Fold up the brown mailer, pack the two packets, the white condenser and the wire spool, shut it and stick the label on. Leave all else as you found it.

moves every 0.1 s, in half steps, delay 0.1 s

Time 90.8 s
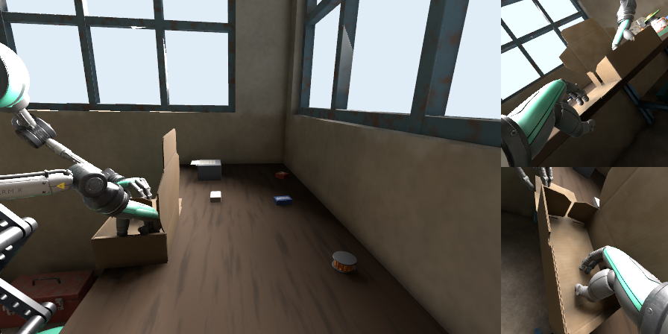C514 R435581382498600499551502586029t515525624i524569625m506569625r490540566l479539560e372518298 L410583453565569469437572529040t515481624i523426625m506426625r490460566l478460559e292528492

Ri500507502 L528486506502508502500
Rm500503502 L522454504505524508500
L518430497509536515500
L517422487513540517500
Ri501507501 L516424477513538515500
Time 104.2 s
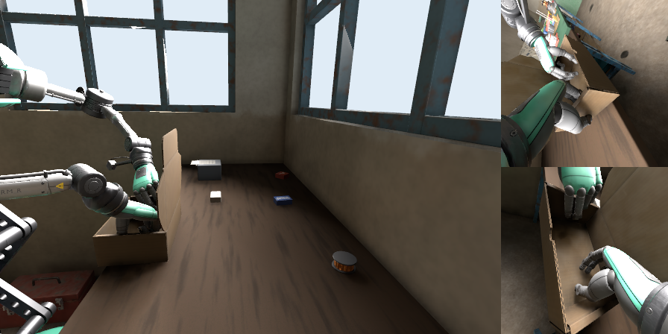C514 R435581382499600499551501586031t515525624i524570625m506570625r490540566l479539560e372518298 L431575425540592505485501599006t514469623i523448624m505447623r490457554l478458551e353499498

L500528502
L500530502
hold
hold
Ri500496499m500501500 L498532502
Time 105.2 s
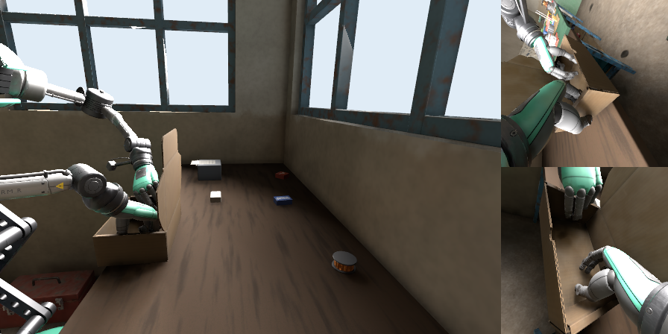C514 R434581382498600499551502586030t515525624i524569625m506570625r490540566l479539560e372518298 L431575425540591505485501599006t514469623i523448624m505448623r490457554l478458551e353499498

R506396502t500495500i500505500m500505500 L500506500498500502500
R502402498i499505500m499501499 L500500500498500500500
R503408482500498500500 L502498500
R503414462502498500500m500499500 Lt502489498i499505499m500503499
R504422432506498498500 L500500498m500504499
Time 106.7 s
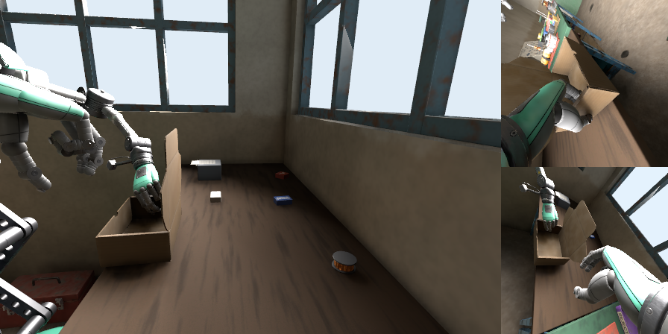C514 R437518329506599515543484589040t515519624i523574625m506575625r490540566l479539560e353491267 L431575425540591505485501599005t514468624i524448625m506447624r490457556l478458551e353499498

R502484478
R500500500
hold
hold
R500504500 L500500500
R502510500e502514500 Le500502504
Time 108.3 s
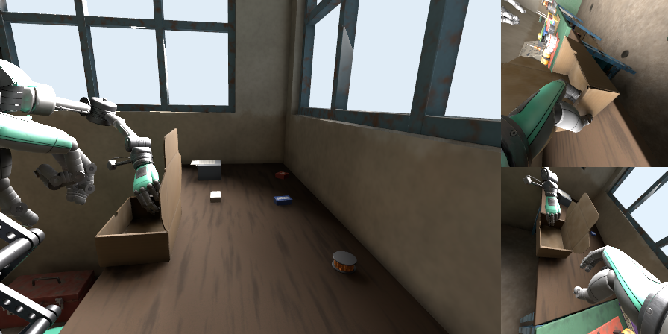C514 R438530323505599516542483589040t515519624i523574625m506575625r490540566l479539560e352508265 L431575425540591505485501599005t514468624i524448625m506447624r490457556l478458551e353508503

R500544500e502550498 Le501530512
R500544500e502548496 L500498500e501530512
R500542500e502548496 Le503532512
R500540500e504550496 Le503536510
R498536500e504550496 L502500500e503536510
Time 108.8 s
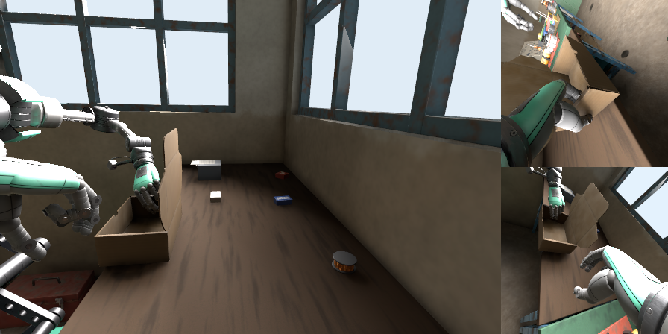C514 R438542323506599516542483589040t515519624i523574625m506575625r490540566l479539560e353521265 L431575425540591505486501599005t514468624i524448625m506447624r490457556l478458551e353516506

R498530500e502544496 Le503532508
R498528500e502538498 Le503526506
R500522500e502532498 Le503522506
R500520500e504530500 L500500500
R500514500e502524500
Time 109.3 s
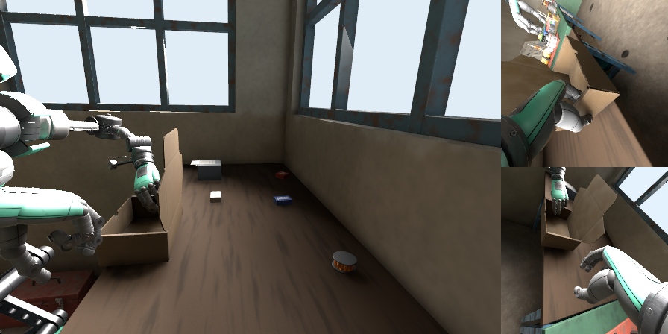C514 R438550323506599516542483589040t515519624i523574625m506575625r490540566l479539560e354531264 L431575425540591505486501599005t514468624i524448625m506447624r490457556l478458551e354523508

R498506500e500518502 L500500500
R496504500500500500500e500514502
R498500500 Li498507496m500504498
hold
hold
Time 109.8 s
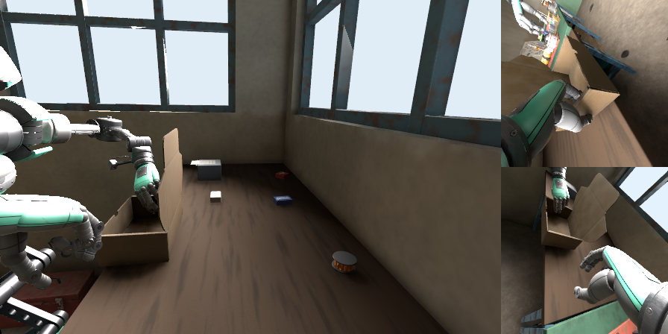C514 R437551323506599516542483589040t515519624i523574625m506575625r490540566l479539560e354536264 L431575425540591505486501599005t514468624i524448625m506447624r490457556l478458551e354525509

hold
L516500503
L531500509
L545500512
L553500514
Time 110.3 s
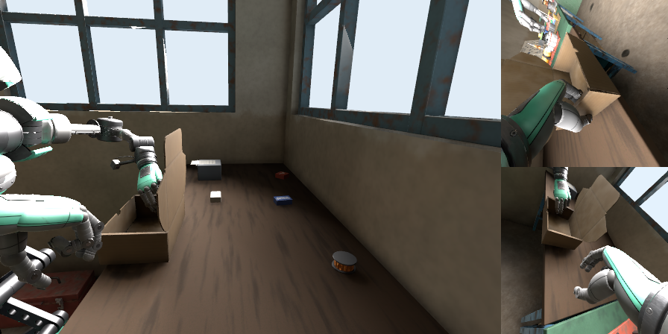C514 R437551323506599516542483589040t515519624i523574625m506575625r490540566l479539560e354536264 L434575426540591505486501599005t514468624i523448624m506447624r490457556l478458551e356526508

L563500517
L571500520500500498500t503488496i499506498
L574500522500502498500
L578500522
L580500523
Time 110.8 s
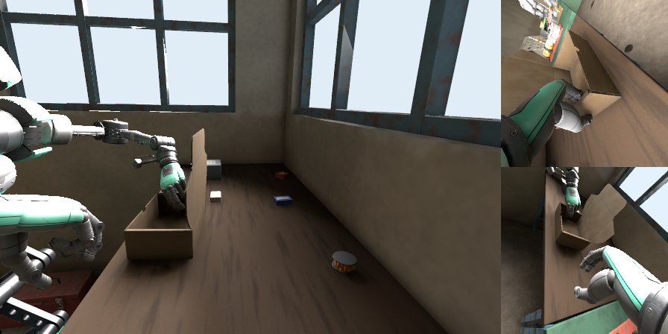C514 R438551323506599516542483589040t515519624i523574625m506575625r490540566l479539560e354536264 L451574431540591505486501599005t514468624i524448624m506447624r490457556l478458551e364527503

L582500523
L582498523
L580498523500502498500
L576500522
L572500522
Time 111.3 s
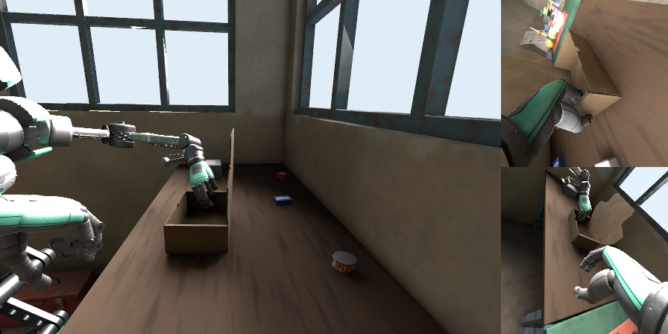C514 R438551323506599516542483589040t515519624i523574625m506575625r490540566l479539560e354536264 L472574437541591504488501599005t514468624i524449624m506447624r490457556l478458551e376530492

L567498519
L561498519
L551498516
L539498511
L522498506
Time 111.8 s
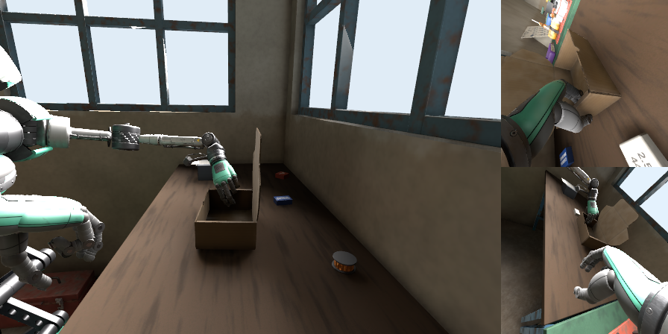C514 R438551323506599516542483589040t515519624i523574625m506575625r490540566l479539560e354536264 L489574442541591504488502599005t514468624i524449624m506447624r490457556l478458551e387529476

hold
hold
L500500502
hold
hold
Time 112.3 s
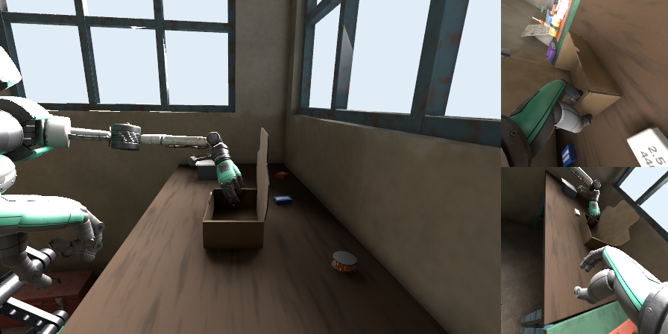C514 R438551323506599516542483589040t515519624i523574625m506575625r490540566l479539560e354536264 L492574442541591504488501599005t514468624i524449624m506447624r490457556l478458551e390528472

hold
hold
L498498500500502500500t503488497m500506497
L496498500
L496498500500500500500
hold
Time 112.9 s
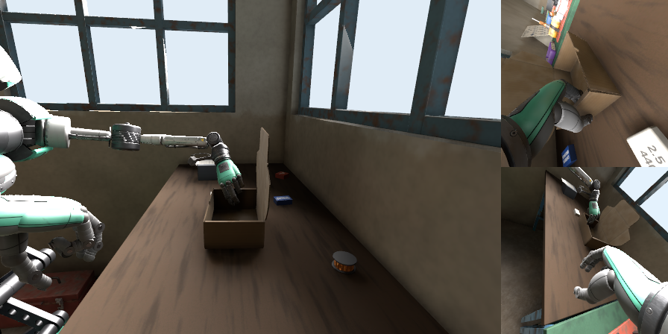C514 R438551323506599516542483589040t515519624i523574625m506575625r490540566l479539560e354536264 L491574442541591504488501599005t515468624i524449624m507447624r490457556l478458551e390528472

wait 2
L500498500t501494498i499503499m499503499
Lt499500500i500501500m500501500
L500496500t500501500i500499500m500499500
Lt500501500i500498500m500498500
Lt501502500i500497500m500497500
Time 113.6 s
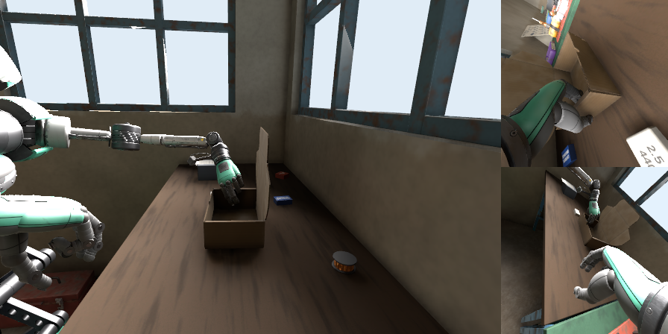C514 R438551323506599516542483589040t515519624i523574625m506575625r490540566l479539560e354536264 L491574442541591504488501599008t514470625i524448625m507447624r490457556l478458551e389528473

Lt500502500i500497500m500497500
Lt500507499i500488500m500489500r500501504l501501503
Lt500512500i500483501m500483501
Lt500516500i500479501m500482501r500502507l501502506
Lt500517500i500480500m500480500r500500504
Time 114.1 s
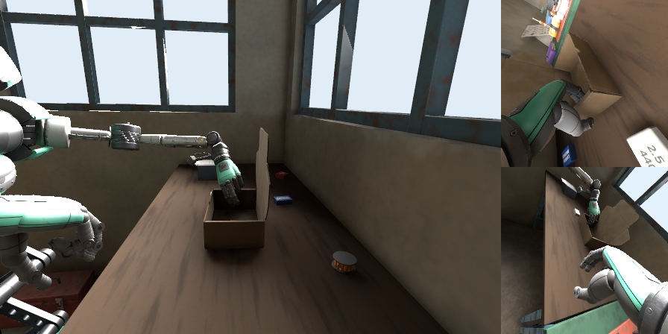C514 R438551323506599516542483589040t515519624i523574625m506575625r490540566l479539560e354536264 L491573442541591504488501599031t515479624i524433625m507433625r490458559l478460554e389528473

Lt500518500i500481500m500481500r500499503l500500503
Lt500514500i500485500m499484500r500500502l500500502
Lt500507500r500500503
Lt500501500r500501503
Lr500501503l501500501
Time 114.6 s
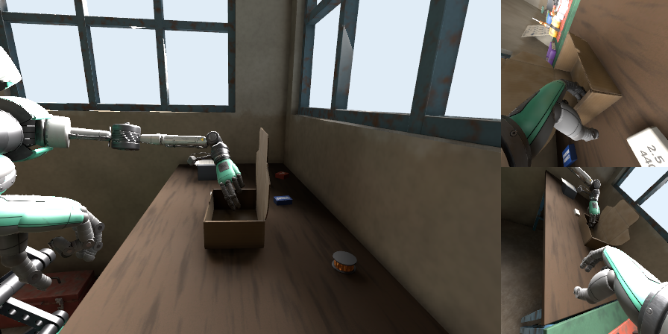C514 R437551323506599516542483589040t515519624i523574625m506575625r490540566l479539560e354536264 L491573442541591504488501599075t514499624i524409626m506409625r490459564l478461558e389528473

Lr500501503l501500501
Lr500501504
Lr500501504
L498484500
L494454500
L492430499r500500501
L488426501r500500499
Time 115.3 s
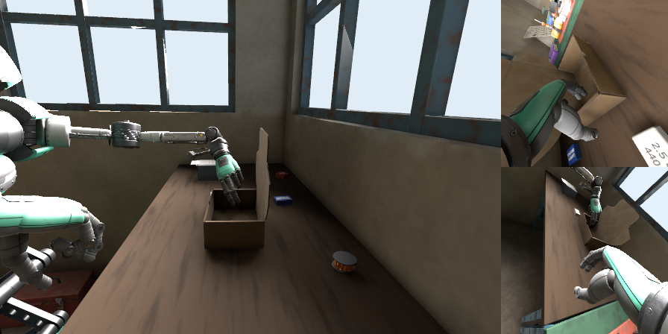C514 R438552323506599516542483589040t515519624i523574625m506575625r490540566l479539560e354536264 L491567442541591504488501599074t514498625i524409626m506409625r490460569l479461559e389527474

L487438507496496502500r500500498
L489450517492488503500
L490466527488480505500
L489474539484474505500r500499499
L486482545482470505500
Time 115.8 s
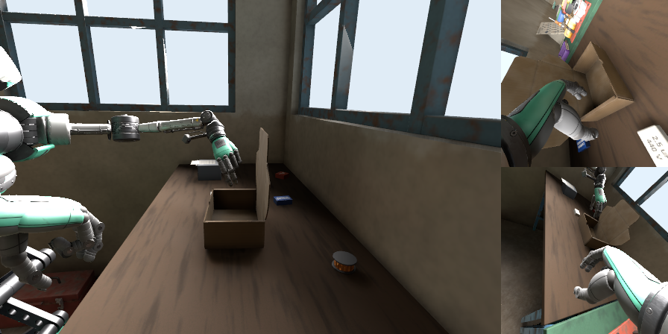C514 R438552323506599516542483589040t515519624i523574625m506575625r490540566l479539560e354536264 L487554446539592502478507597075t514498625i524409626m506409625r490461567l479461559e386521481

L486486545480470504500
L486488543479470506500e469498540
L488490543481470507500
L488488545481470507500
L486490545481472507500
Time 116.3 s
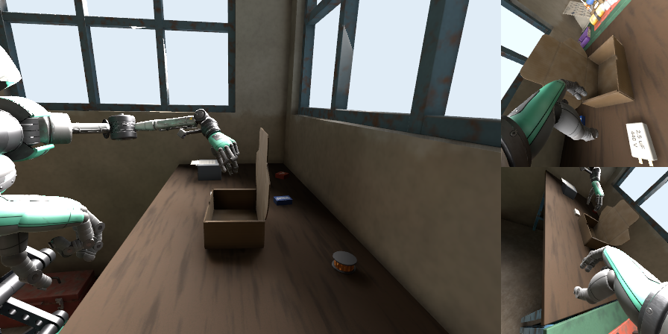C514 R438551323506599516542483589040t515519624i523574625m506575625r490540566l479539560e354536264 L484550458535594495452522585075t514498625i524409626m506409625r490460566l479461559e378522492

L488488545482472505500
L488488543482470505500
L486488543481470507500
L486488543481470507500
L486490545481470507500
